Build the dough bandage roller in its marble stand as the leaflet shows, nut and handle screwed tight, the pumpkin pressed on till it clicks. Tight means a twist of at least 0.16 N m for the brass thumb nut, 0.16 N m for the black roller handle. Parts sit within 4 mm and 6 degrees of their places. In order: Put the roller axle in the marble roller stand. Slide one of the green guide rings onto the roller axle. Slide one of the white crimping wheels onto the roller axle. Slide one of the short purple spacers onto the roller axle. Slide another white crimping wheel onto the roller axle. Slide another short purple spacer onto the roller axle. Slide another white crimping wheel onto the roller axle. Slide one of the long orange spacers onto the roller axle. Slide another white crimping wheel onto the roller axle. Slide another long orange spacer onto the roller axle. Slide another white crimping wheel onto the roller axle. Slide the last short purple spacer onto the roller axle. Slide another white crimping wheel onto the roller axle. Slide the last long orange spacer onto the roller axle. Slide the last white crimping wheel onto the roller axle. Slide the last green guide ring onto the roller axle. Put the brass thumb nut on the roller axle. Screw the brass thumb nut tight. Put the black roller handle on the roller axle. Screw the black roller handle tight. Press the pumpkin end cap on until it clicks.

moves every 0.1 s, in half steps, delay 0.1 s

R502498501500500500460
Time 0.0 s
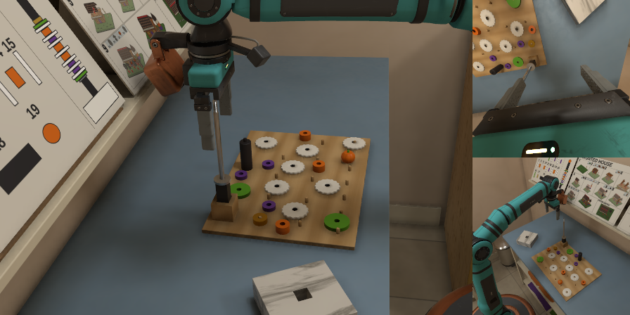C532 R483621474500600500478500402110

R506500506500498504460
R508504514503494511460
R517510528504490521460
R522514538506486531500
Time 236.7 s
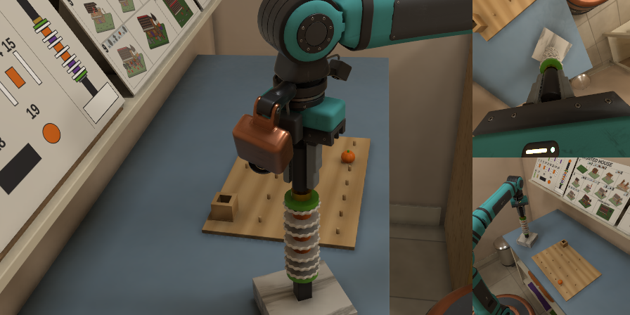C532 R514619430500600500579500439026

R503500502500634500500
R503500502500634500500
R504500500500634500500
R503500499500634500500
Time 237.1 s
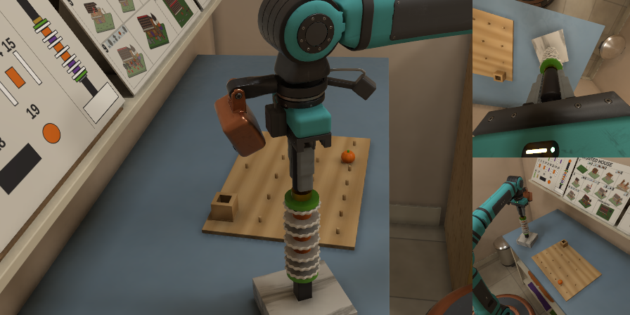C532 R514619430500600500513500401026

R503500499500634500500
R502500501500636500500
R502500501498636499500
R503500502498636499500
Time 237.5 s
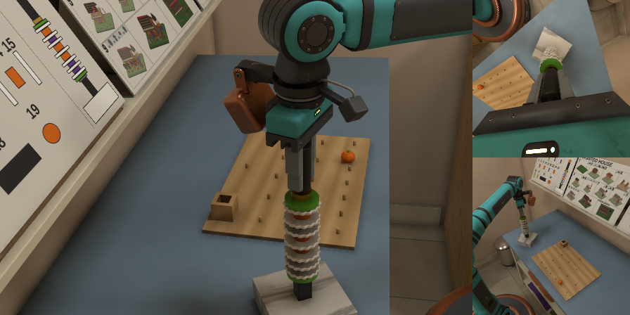C532 R514619430500600500439500420026

R504500500498634499500
R503500499500634500500
R503500499498634499500
R503500499498634499500
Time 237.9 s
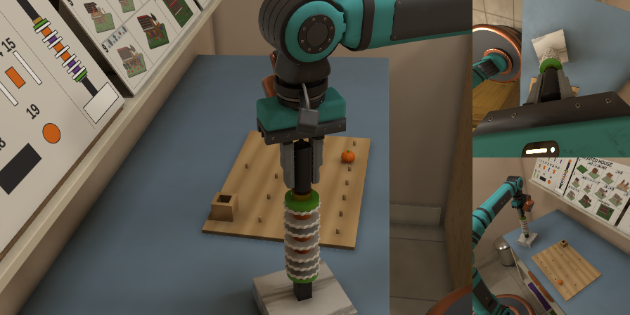C532 R514619430500600500401500486026

R502500501498636499500
R503500499498636499500
R502500501498628499500
R503500499498590499500
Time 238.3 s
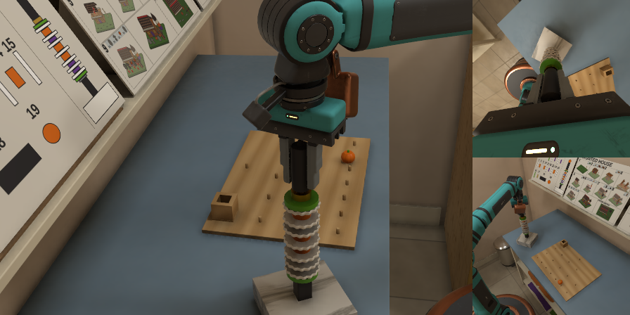C532 R514620430500600500420500560026

R502500501498548499500
hold
hold
hold
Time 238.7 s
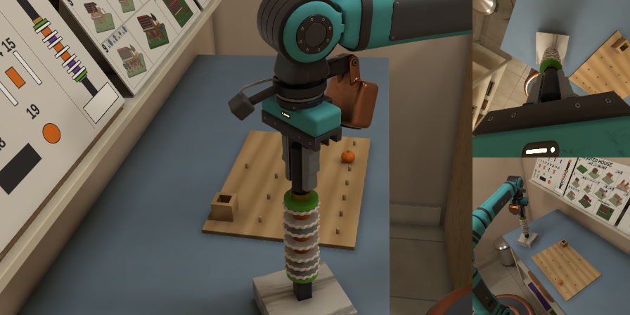C532 R514620430500600500442500581026

R503500499500500500515
R503500499500500500512
hold
hold
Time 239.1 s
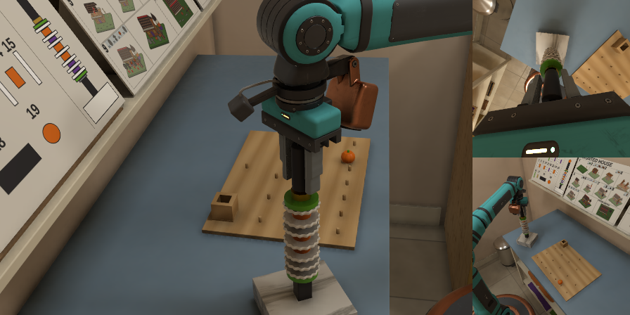C532 R514620429500600501442500582038

R503496502497492501500
R503496502499454502500
R503496502500410500500
R503498502500374500500
